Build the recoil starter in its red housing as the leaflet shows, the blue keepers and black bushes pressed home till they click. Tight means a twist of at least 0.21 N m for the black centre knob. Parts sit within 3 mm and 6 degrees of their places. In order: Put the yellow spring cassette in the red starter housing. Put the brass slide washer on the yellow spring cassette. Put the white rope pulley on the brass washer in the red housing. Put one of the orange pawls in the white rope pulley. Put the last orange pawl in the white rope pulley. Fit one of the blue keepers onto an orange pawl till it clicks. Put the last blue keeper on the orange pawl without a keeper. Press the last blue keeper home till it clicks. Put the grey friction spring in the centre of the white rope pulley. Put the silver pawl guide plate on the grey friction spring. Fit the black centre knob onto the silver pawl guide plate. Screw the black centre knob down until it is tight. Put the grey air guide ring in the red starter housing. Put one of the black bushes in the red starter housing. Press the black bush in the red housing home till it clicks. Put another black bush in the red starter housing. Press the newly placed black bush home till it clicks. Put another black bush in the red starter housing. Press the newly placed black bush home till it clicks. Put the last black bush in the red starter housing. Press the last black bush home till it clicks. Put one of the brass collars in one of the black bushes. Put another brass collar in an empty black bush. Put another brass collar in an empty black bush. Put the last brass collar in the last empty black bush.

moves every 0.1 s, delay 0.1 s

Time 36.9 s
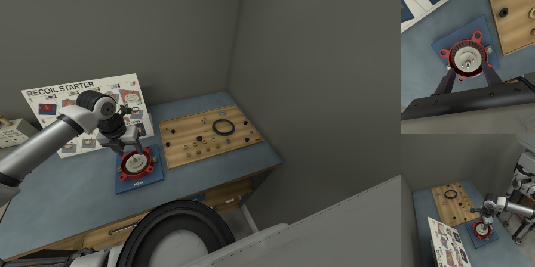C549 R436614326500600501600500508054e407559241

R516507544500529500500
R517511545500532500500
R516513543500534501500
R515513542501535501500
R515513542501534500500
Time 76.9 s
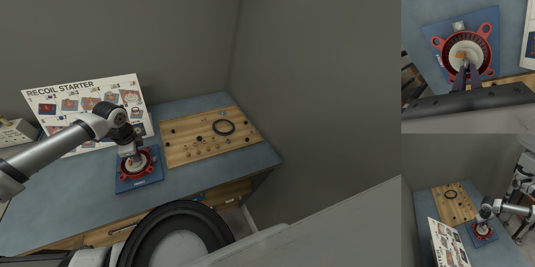C549 R439624325500600500470500595011e408553242

R500500500500500501507
hold
hold
hold
hold
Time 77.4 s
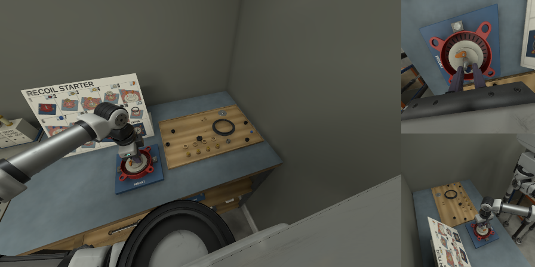C549 R439624325499600500471500596020e408553242

hold
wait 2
R500493500e500501500
R500484500
R500477500500500499500
R502474500500500499508
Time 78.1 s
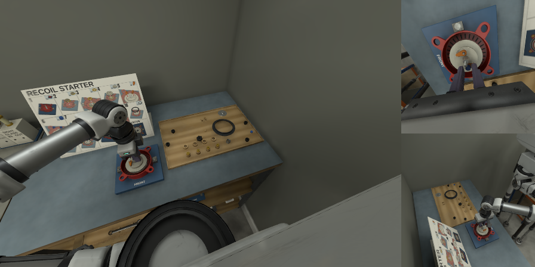C549 R439621325499600500471500596018e408552241

R512477505500501499500
R525483509500501499500
R537492514500502499500
R545500517500503498500
R549504519501503498500
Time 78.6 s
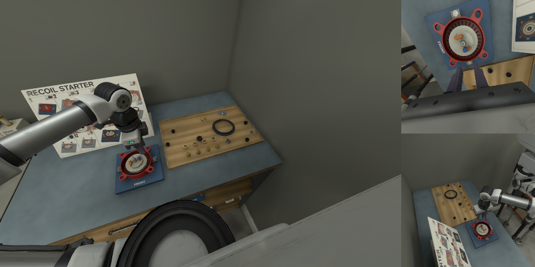C549 R449611329501600500472500596026e410546248

R550507519501504498500e504500545
R549508518500504499500e507502549
R549508518500504499500
R549507519501505498500
R549507518501505498500
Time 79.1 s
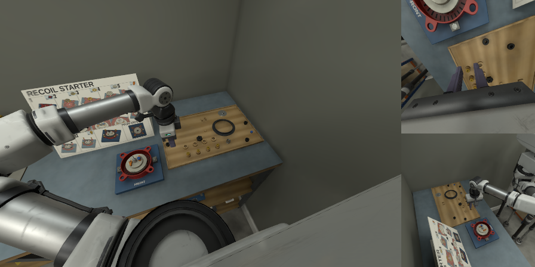C549 R476615339503600500479501598026e413546273

R549507518501505498500
R549507518500505499500
R549507519500505499500e526506547
R549508518501505498500
R549508518501504498500
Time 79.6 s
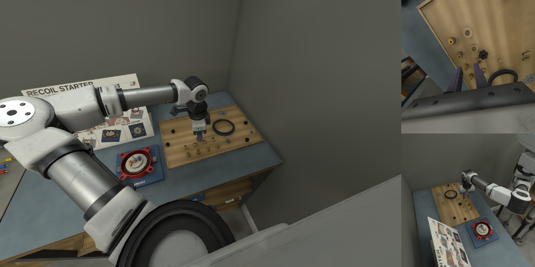C549 R503619349505600500489501599026e426547299

R549507518500504499500
R549507518500504499500
R549507518501504498500
R549507518501503498500
R549507518500502498500e540513529
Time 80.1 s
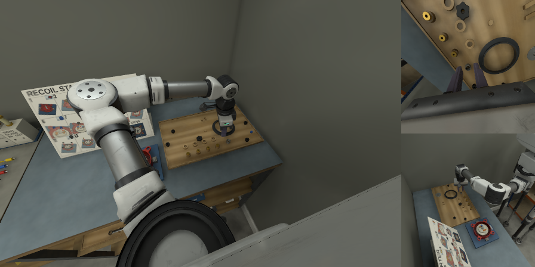C549 R530623359507600500497501600026e445550320

R549508519
R547508518501501499500
R544509516
R539510515
R530512512
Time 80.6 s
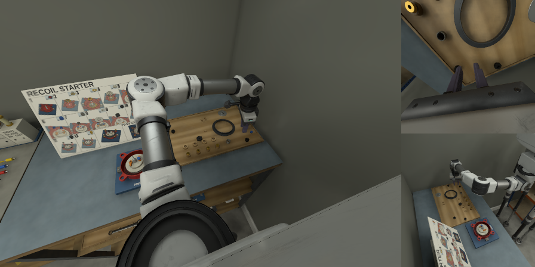C549 R556628368509600499499501600026e468556334

R521512509500499499500
R513510505
R506508502
hold
hold
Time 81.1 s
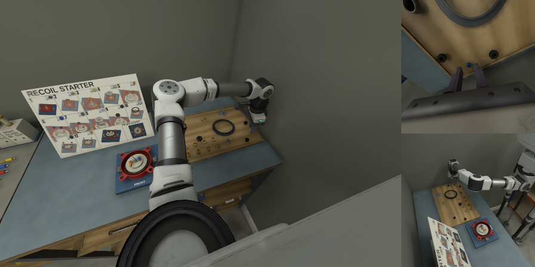C549 R566633372510600499499501600026e479561337

R499500500
hold
hold
hold
hold
R502506501
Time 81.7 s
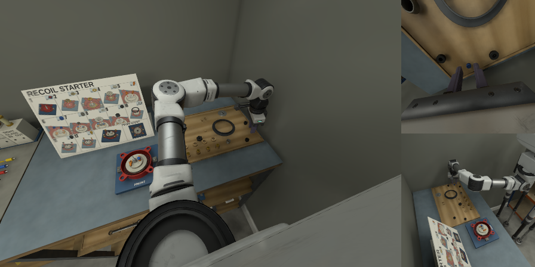C549 R566634372510600500498501600026e479561337

R503512501
R502513500
R500510500
R500505500
hold
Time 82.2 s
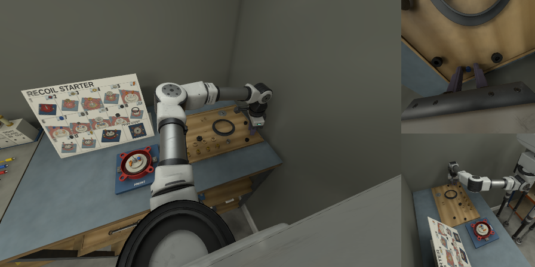C549 R567639372510600499498501600026e480563338

hold
R500500500500500500474
hold
hold
hold
hold
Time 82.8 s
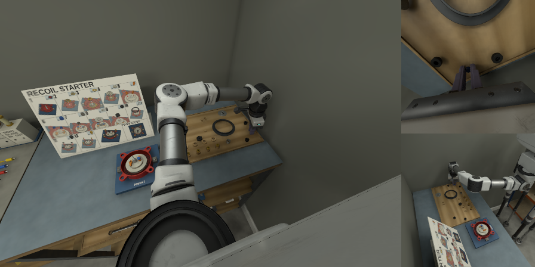C549 R567639372510600500498501600012e480563338

hold
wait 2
R500494500
R499486500
R491479497
R481476493
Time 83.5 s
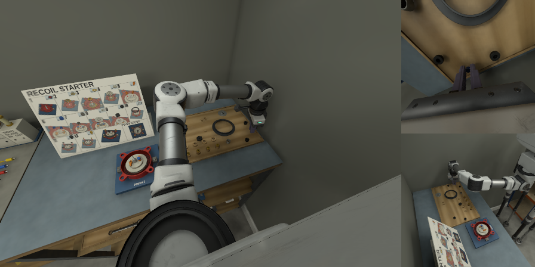C549 R567635372510600500499501600011e479562338

R467479488
R456484483
R450488481500499500500e451490479
R448491481e452493476
R448492481499499501500e453492472
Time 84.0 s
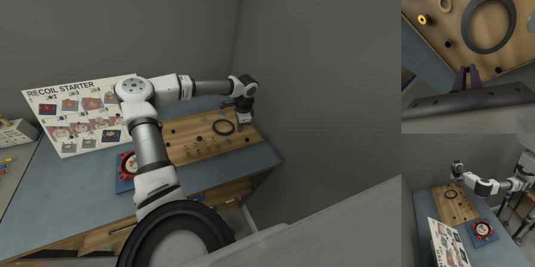C549 R545625364510599501498500600011e460554330

R448493480499498501500e455493469
R448493480
R447493481500498500500
R447493481499497500500
R448493481499497500500
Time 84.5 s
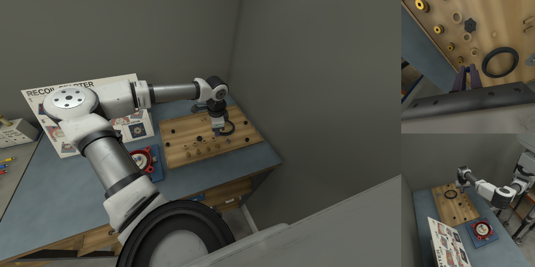C549 R517621354510599501494500600011e435550312

R448493481500497501500
R448493481500497501500
R448492481499497500500e472502450
R448493481499497500500e476504449
R448493481e480504448
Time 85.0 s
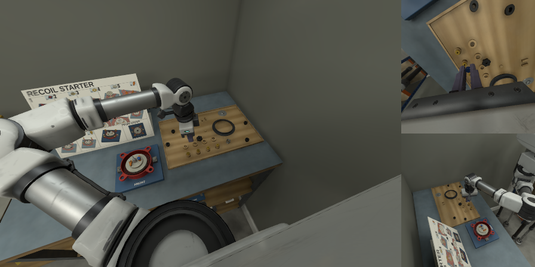C549 R488617343510599501488500599011e417549286

R448493481500497501500
R448493481
R448493481499497500500
R448493481499497500500
R448493481500497501500
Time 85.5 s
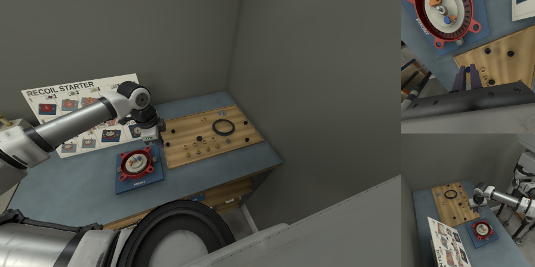C549 R460613333510599501483500599011e409550257

R449494481500498501500e500506459
R450497481500498500500e501510463
R457504484e501511470
R466510487499499501500
R480517493
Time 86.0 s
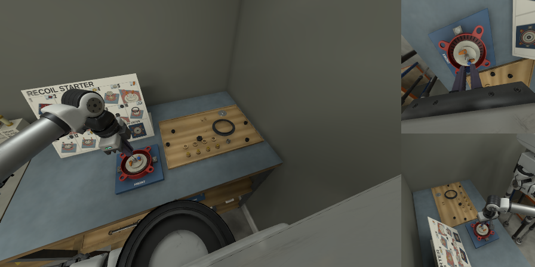C549 R434612324510599502480500598011e409554235

R492521498
R498519500
R500512500
R500505500
hold
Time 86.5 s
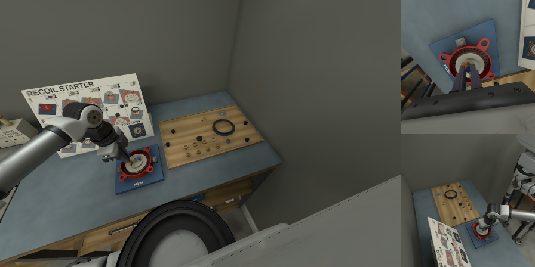C549 R431621322509600501480501598011e408558233

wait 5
R501502500
R501504500
R500505500
R500505500
R500505500
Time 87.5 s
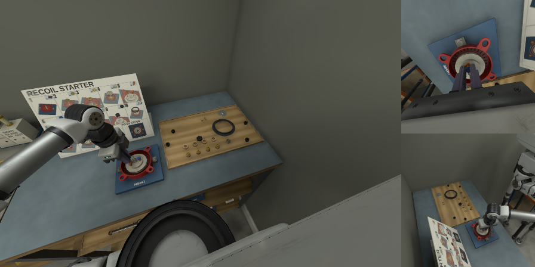C549 R431622322509600501480501598011e408559233

R500504500
R500503500
hold
hold
R500500500500499500510
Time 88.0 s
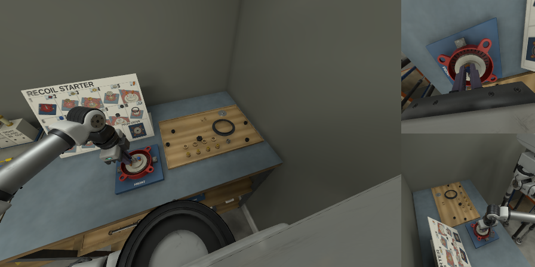C549 R431624322509600501480501598011e408560233

R500500500500500500506
hold
hold
R500498500500500501500
R500493499500499504500
